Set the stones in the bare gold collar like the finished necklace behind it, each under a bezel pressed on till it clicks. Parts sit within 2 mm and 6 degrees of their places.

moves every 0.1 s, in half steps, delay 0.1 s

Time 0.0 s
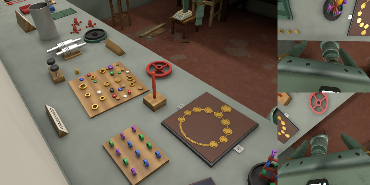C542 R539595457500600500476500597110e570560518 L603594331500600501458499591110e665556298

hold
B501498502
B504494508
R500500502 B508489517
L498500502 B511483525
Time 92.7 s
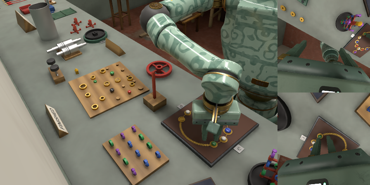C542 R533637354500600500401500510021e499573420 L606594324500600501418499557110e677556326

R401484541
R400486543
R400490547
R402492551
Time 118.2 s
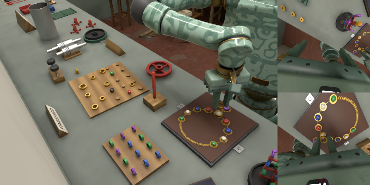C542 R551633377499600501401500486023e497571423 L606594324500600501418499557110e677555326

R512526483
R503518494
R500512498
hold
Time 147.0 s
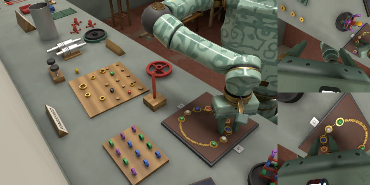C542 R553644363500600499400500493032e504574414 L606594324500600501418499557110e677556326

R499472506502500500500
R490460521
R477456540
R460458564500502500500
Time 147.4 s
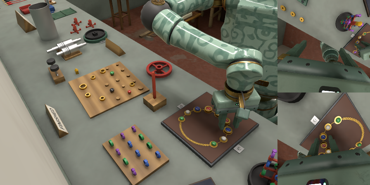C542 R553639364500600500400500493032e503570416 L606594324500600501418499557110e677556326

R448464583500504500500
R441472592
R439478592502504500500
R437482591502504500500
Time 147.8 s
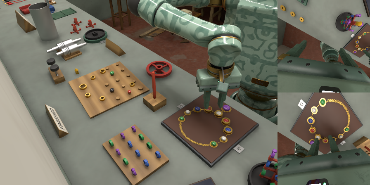C542 R542631380500600499400500495032e492564432 L606594324500600501418499557110e677556326

R435486591502504500500
R431490591502504500500
R429490589502504500500
R426492586502504500500
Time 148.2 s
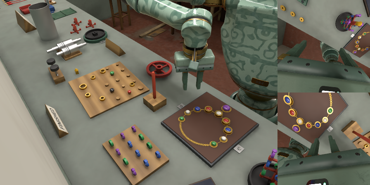C542 R529628399500600499400500498032e484563456 L606594324500600501418499557110e677556326

R422496584502504500500
R418498581502504502500
R415500577502504502500
R411500572502504500500
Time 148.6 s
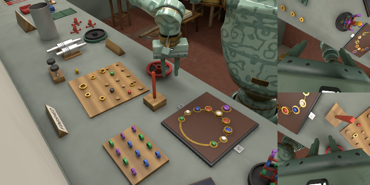C542 R513627416500600499400500501032e484568483 L606594324500600501418499557110e677556326

R408502568502504500500
R406506566
R404508562502504502500
R403508557
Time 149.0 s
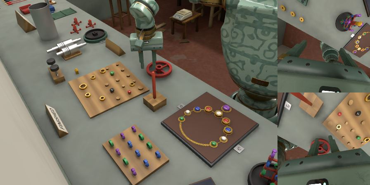C542 R494627430501600499400501503032e490573503 L606594324500600501418499557110e677556326

R399508555502504502500
R397512553502504500500
R398516549502504500500
R398520547500504502500
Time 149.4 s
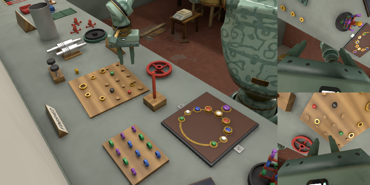C542 R473629441501600500400501506032e494575510 L606594324500600501418499557110e677556326

R400524543500504502500
R409528538502504502500
R424534532502504502500
R451536521
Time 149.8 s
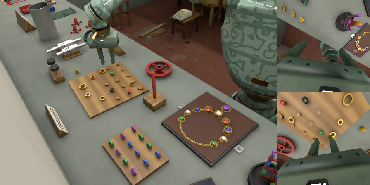C542 R452634450501600500400501508032e493575509 L606594324500600501418499557110e677556326

R477532511500502502500
R492522503500502502500
R498514502
hold
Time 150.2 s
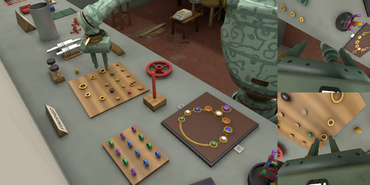C542 R446641452501600500401501510032e492576507 L606594324500600501418499557110e677556326

hold
R500500500
hold
hold
R502502502
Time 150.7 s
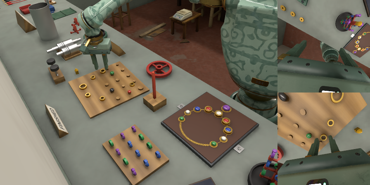C542 R446641452500600500401500510032e492576507 L606594324500600501418499557110e677556326

R502508500
R502512500
R500514500
R500514500
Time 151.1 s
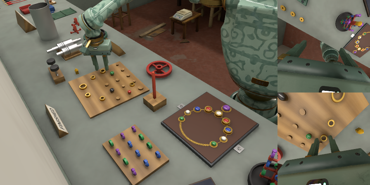C542 R446643452500600500401500510032e492576507 L606594324500600501418499557110e677556326

R500510500
R500506500
hold
R502500500
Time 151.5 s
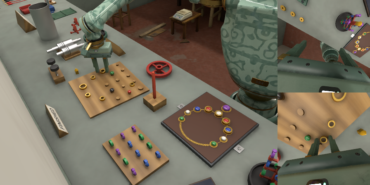C542 R446646452500600500401500510032e492576506 L606594324500600501418499557110e677556326

hold
hold
R500498500500500500468
hold
hold
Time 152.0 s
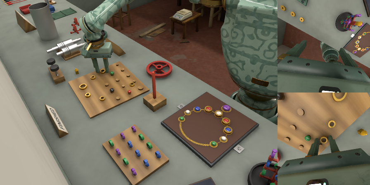C542 R446646452500600500401500510023e492576506 L606594324500600501418499557110e677556326

hold
hold
R502488502
R504476500
R521464496500506500500
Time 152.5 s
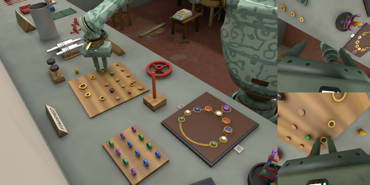C542 R446644452500600500401500510023e492576507 L606594324500600501418499557110e677556326

R543458491500512500500
R568460484500516500500
R587470478500520500500
R597478475500522498500
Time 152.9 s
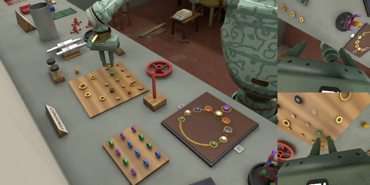C542 R457636450499600500402499520023e494576511 L606594324500600501418499557110e677556326

R598482471500522498500
R598486467500522498500
R599488463500522498500
R597492459500520498500
